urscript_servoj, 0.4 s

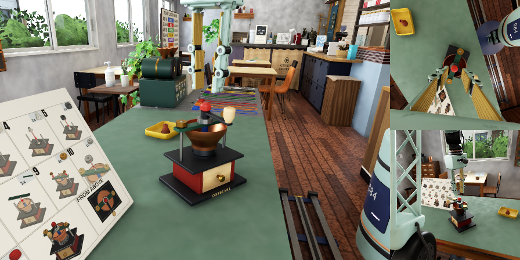R joints -4 16 124 0 40 124, 589 40 278, 1 0 -100, -87 49 -1, 46. Torso joints 145. Camera 503 674 380, 17 -93 -34, -98 -19 2
servoj([-0.0721, 0.2733, 2.1644, -0.0003, 0.6949, 2.1594])
rq_move(188)
set_torso([0.145])

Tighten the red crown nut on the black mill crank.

servoj([-0.0720, 0.1624, 2.1825, -0.0032, 0.8002, 2.1605])
rq_move(139)
